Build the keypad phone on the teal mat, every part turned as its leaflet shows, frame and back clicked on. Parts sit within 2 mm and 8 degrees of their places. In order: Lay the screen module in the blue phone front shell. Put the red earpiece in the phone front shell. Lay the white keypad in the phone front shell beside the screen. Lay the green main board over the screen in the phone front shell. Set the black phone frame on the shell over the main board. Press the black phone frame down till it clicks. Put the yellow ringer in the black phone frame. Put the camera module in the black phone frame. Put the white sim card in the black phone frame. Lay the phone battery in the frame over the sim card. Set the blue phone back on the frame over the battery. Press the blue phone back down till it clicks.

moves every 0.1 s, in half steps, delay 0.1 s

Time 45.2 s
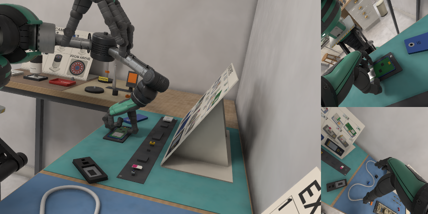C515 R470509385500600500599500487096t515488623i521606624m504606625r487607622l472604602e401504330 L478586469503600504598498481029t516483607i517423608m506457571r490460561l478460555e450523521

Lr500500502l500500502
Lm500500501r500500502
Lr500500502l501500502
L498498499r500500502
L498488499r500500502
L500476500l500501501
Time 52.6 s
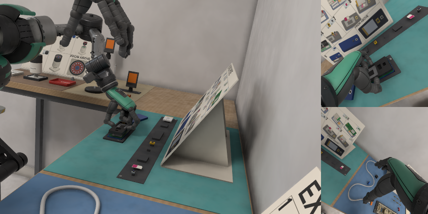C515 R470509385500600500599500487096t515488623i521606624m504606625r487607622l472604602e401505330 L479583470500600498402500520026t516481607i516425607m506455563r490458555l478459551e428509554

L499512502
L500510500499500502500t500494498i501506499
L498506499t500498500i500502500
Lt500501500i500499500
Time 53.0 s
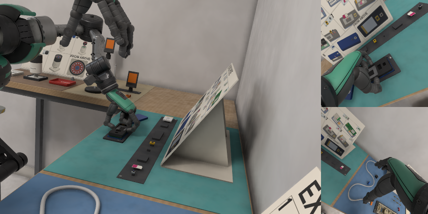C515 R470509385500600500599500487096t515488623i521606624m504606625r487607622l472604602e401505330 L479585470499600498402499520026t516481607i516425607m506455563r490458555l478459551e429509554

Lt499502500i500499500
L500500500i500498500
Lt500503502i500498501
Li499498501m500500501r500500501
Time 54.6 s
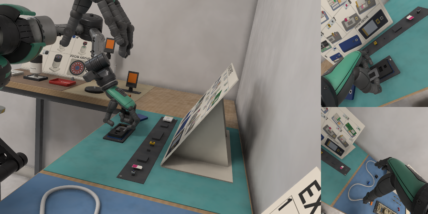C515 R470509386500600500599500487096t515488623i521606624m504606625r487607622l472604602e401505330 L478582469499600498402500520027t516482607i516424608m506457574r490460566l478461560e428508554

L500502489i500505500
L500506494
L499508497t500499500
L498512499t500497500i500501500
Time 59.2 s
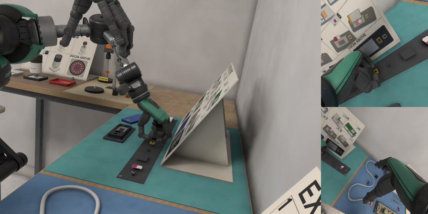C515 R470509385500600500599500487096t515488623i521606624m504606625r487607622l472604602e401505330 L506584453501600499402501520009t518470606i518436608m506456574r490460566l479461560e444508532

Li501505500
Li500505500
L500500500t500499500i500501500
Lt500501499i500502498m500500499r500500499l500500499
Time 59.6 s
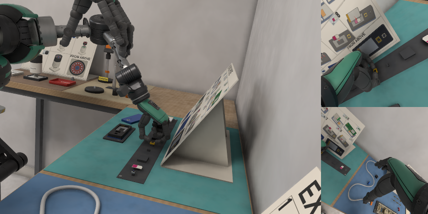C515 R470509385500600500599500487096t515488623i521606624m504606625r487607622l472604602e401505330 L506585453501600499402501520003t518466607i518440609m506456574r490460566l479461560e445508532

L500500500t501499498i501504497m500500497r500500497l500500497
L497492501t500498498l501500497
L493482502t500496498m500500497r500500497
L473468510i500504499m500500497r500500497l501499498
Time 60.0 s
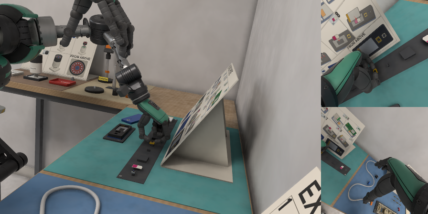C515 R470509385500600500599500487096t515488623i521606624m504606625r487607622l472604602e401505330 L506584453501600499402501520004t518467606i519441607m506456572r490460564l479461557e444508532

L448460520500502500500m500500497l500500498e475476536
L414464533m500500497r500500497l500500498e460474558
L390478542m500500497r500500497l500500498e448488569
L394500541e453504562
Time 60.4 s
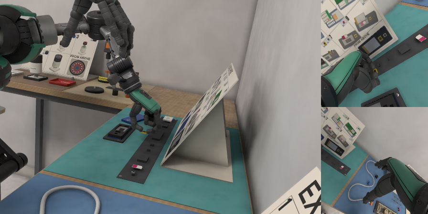C515 R470510385500600500599500487096t515488623i521606624m504606625r487607622l472604602e401505330 L499578456501600499402501521003t518467606i518441608m506456568r490460561l479460555e439504540

L413522535m500499498r500499498l500499499e465516545
L446532521e482516526
L476528508
L493518502m500500499r499498499l500499499
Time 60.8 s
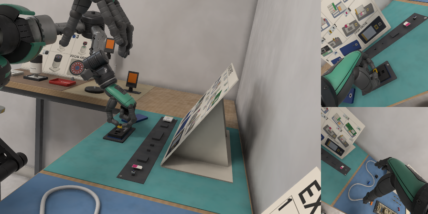C515 R470509386500600500599500487096t515488623i521606624m504606625r487607622l472604602e401505330 L478580465502600499402502521004t518467606i518441608m506455565r490459558l479460553e432506550

hold
hold
hold
L500502500500502500500
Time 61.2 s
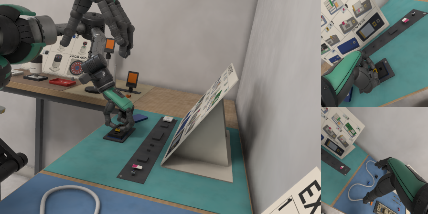C515 R470509385500600500599500487096t515488623i521606624m504606625r487607622l472604602e401505330 L477582465501600499402501521004t518467606i518441608m506455564r490457557l478459552e432507550

L503506499
L502508501
L500506500t500498499i501504498
Lt500499500i500501500
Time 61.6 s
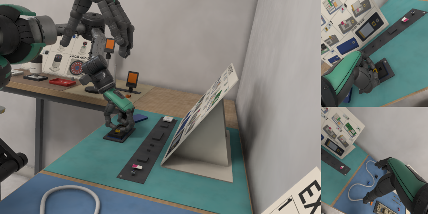C515 R470509385500600500599500487096t515488623i521606624m504606625r487607622l472604602e401505330 L478583465501600499402501522004t518467606i518441608m506455564r490457557l478459552e432507550

Lt500501500i500499500
Lt500502500i500498500
Lt500503500i500497500
Li500496500m500501504r500502503l500502502
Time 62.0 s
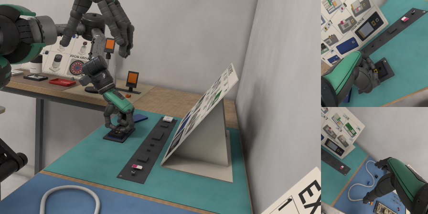C515 R470509386500600500599500487096t515488623i521606624m504606625r487607622l472604602e401505330 L478584465501600499402501522004t518467606i518441608m506455564r490457557l478459552e432508550

Lm500501507r500502504l500501503
Lm500501507r500501503l500500504
Li500500499m500500505r501502503l501500503
Lm500500503r500502503l500500503
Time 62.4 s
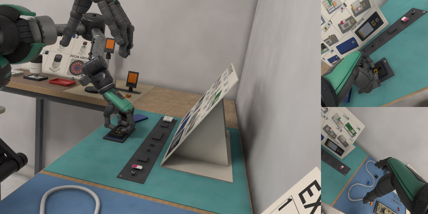C515 R470509385500600500599500487096t515488623i521606624m504606625r487607622l472604602e401505330 L478584465501600499402501522008t518470606i518436608m506457571r490459561l478460555e432508550

Lr500501503l500500502
Lm500500501
Lr500499502l501500501
L500498500
L502490494
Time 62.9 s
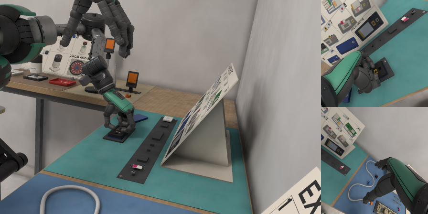C515 R470509385500600500599500487096t515488623i521606624m504606625r487607622l472604602e401505330 L478584465501600499402501522008t518470606i518437608m506457574r490461564l478460558e432508550

L505480485t500498500i500502500r500500501l500501501
L511472462t500498499i500502499l500501500
L522468433t500498500i500501500l500501501
L532472405t500499500i500501500l501500500e557472410
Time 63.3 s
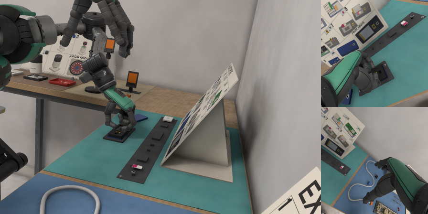C515 R470509386500600500599500487096t515488623i521606624m504606625r487607622l472604602e401505330 L479580461501600499402501522006t518468606i518438607m506457574r490460566l478460559e434506547

L537478384i500500501e560476385
L540486374500498500500t500499499i500502499r500499499e555488380
L541494372t499500500i499500500r500499500e547502374
L541502372e536512375
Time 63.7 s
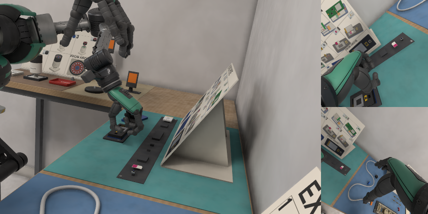C515 R470509385500600500599500487096t515488623i521606624m504606625r487607622l472604602e401505330 L486576438500600500402500521005t518467606i518439608m506457574r490460566l479460559e446502525

L540508376499498497500t500501501i500499501e525520375
L534518393
L528524416
L518524449
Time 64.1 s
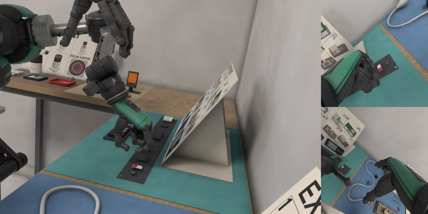C515 R470509385500600500599500487096t515488623i521606624m504606625r487607622l472604602e401505330 L492577415500600500402500520005t517467606i518438608m506457574r490460566l479460559e451505500

L511522476
L505514493
hold
hold
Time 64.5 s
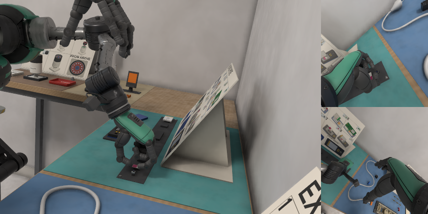C515 R470509385500600500599500487096t515488623i521606624m504606625r487607622l472604602e401505330 L495582405500600499402500520006t518468606i518438608m506457574r490459566l479460559e451510492

hold
L502508501
L502516501
L500516500
L498510499t500497500i500503500
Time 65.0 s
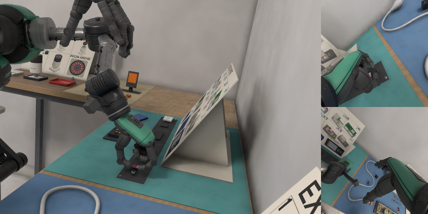C515 R470509385500600500599500487096t515488623i521606624m504606625r487607622l472604602e401505330 L495584405501600499402501520006t518468606i518438608m506457574r490459566l479460559e451511492

L500506500t500495500i501505500
L500502500i501505500
Li501505500
Li500505500
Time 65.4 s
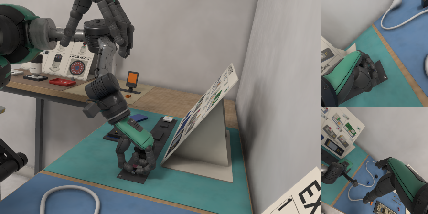C515 R470509385500600500599500487096t515488623i521606624m504606625r487607622l472604602e401505330 L495585405501600499402501520000t518464606i519442608m506457574r490459566l479460559e451512492

Lt500503500i500501500
Lt500500498i500502498r500500499
Lt500498497i500503497m500500497r500500497l500500497
L499498502t500496498i500505498
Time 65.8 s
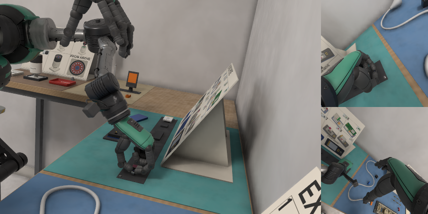C515 R470509385500600500599500487096t515488623i521606624m504606625r487607622l472604602e401505330 L495585405501600499402501520000t518465606i519445608m506457574r490460566l479460559e451512492

L499492504m500500497r500500497
L497484509i501504498m500500497r500500497l500500498
L488474528m500500497l500500498e498474529
L479468554m500500497r500500497l500499498e497466556
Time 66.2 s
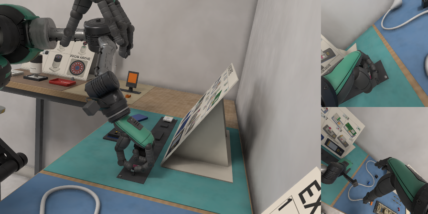C515 R470509385500600500599500487096t515488623i521606624m504606625r487607622l472604602e401505330 L495584406501600499402501520000t517465606i519446608m507457570r490460562l479460556e451511493

L469468587m500500497l500499498e493464587
L461474611e484466611
L457480623m500499498r500499498l500499498
L453490626501500503500
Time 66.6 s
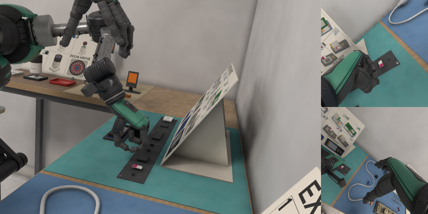C515 R470509385500600500599500487096t515488623i521606624m504606625r487607622l472604602e401505330 L490578422502600499402502520000t517465606i519446608m507457566r490460559l478459553e450504509

L453500626e457494621
L455506622m500500499r499498499e446502617
L461516605501502503500e444510599
L469524582
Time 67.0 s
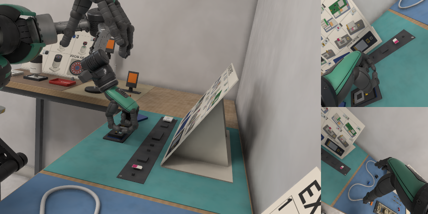C515 R470509385500600500599500487096t515488623i521606624m504606625r487607622l472604602e401505330 L481577448501600499402501520000t517465606i519446608m507456565r490458557l478458552e441502535

L479528552
L491522526
L497514509
hold
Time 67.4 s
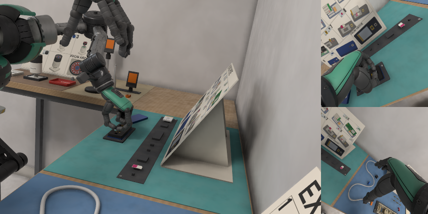C515 R470509386500600500599500487096t515488623i521606624m504606625r487607622l472604602e401505330 L477582461501600499402501521000t517465606i519446608m507456564r490457557l478458552e435506546

hold
hold
L502504501
L504506499
L503506499
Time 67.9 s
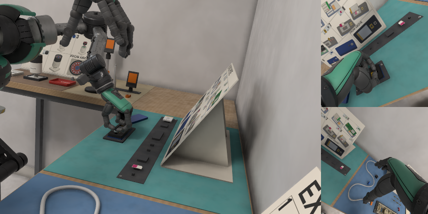C515 R470509386500600500599500487096t515488623i521606624m504606625r487607622l472604602e401505330 L477583461500600500402500521000t517465606i519446608m507456564r490457557l478458552e435506546

L501506498t501497499i500503499
Lt500499500i500501500
Lt500501500i500499500
Lt500502500i500498500
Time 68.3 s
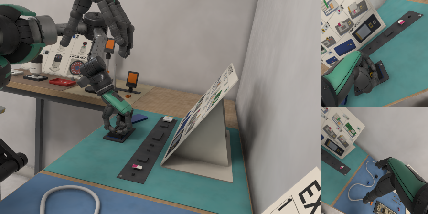C515 R470509385500600500599500487096t515488623i521606624m504606625r487607622l472604602e401505330 L477584461500600500402500521000t517465606i519446608m507456564r490457557l478458552e435507546

Lt500503500i500497500
Lt500507500i499491500m500501504r500502503l501502502
Lt500507501i499490499m500500506r500502504l500501503
Lt500504500m500501507r500501503l500500504
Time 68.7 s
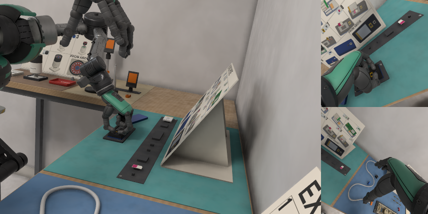C515 R470509386500600500599500487096t515488623i521606624m504606625r487607622l472604602e401505330 L477584461500600500402500521003t517468606i519443608m507456564r490457557l478458552e435507546

Lm500500505r501502503l500501503
Lt500499500m500500504r501502503l500500502
Lr500501503l500500502
Lr500499504l501501503
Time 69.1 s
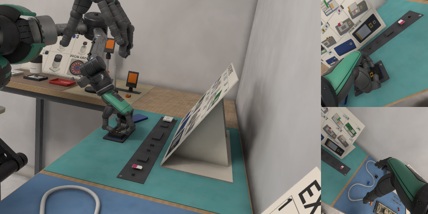C515 R470509385500600500599500487096t515488623i521606624m504606625r487607622l472604602e401505330 L477584461500600500402500521012t517473606i518434607m507457573r491461562l478460557e435507546

hold
Ll501500501
hold
L500498500
L501490496l500501500
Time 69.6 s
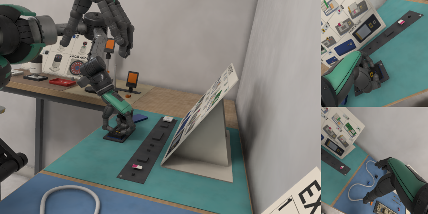C515 R470509385500600500599500487096t515488623i521606624m504606625r487607622l472604602e401505330 L477584461500600500402500521012t517472607i518434607m507456574r491460566l479460559e435507546

L503480491498500499500t500503500i499497501
L513472471494500500500
L522470449489500502500e522482468
L534474423485500505500i500499500
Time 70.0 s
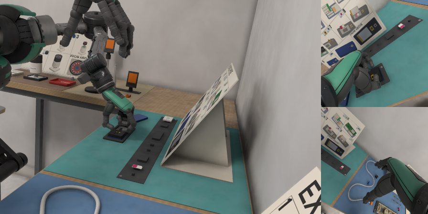C515 R470509386500600500599500487096t515488623i521606624m504606625r487607622l472604602e401505330 L478581459500600499402501521014t517473607i517433608m507456574r491460566l479461559e436505545

L544478407483500507500
L546488400479500505500
L547494398478500503500e538514429
L545502397480498503500e536516424
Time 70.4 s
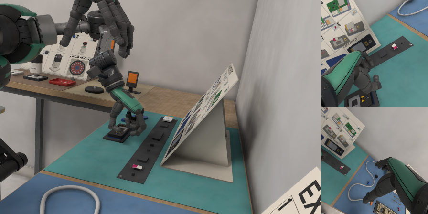C515 R470509385500600500599500487096t515488623i521606624m504606625r487607622l472604602e401505330 L485576442496599488402499521016t517475607i517431608m507456574r491460566l479461559e443505532

L544510399479498505500e532524422
L537522413482500504500
L530526434485500501500
L518526460491500501500
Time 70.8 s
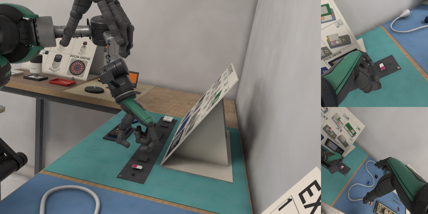C515 R470509385500600500599500487096t515488623i521606624m504606625r487607622l472604602e401504330 L494578418492596473402497520016t517475607i517431608m507456574r491460566l479461559e450509517

L510524482494500500500
L504514495
hold
hold
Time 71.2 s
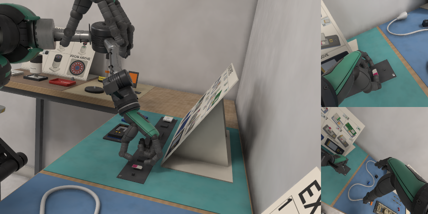C515 R470509385500600500599500487096t515488623i521606624m504606625r487607622l472604602e401504330 L497583412491594468402498521016t517475607i517431608m507456574r491460566l479461559e451514512

hold
L500508500
L500514500
L500516500
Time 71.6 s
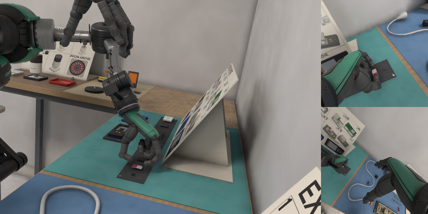C515 R470509385500600500599500487096t515488623i521606624m504606625r487607622l472604602e401504330 L497584412491594468402498521016t517475607i517431608m507456574r491460566l479461559e451514512

L499510502
L499506502
hold
hold
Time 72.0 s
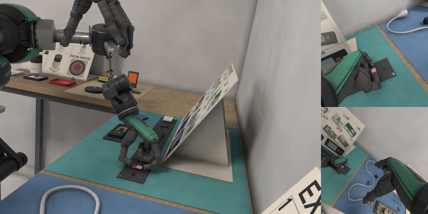C515 R470509385500600500599500487096t515488623i521606624m504606625r487607622l472604602e401504330 L497586412491594468402498521016t517475607i517431608m507456574r491460566l479461559e451516512

L500498500t500497500i500503500
Lt500495500i500505500
Li500505500
Li501505500
Lt500501500i500501500
